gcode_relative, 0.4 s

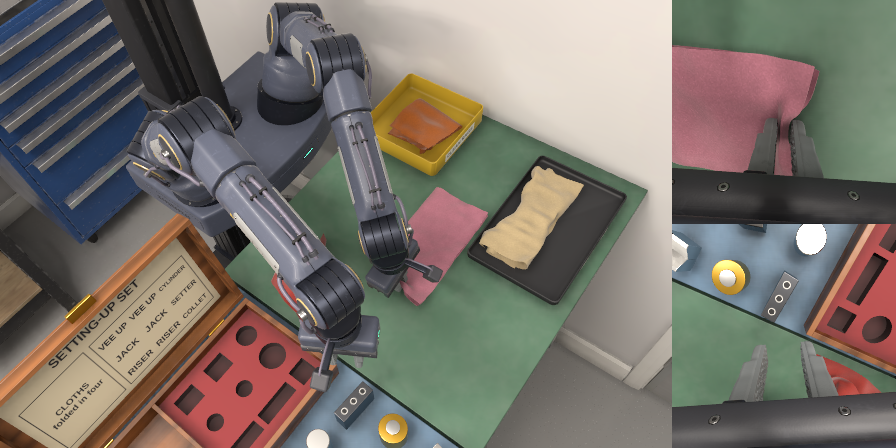R 608 -323 182, 0 0 -100, -86 -50 0, 31. L 544 -94 15, 0 17 -99, 4 -98 -17, 12. Camera 889 -548 1091, -41 38 -83, 78 62 -10

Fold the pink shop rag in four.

T1 G91 G1 X0.1 Y0.2 Z0.0
T2 G91 G1 X0.2 Y3.9 Z0.6 A0.9 B0.4 C-0.1 S4.7
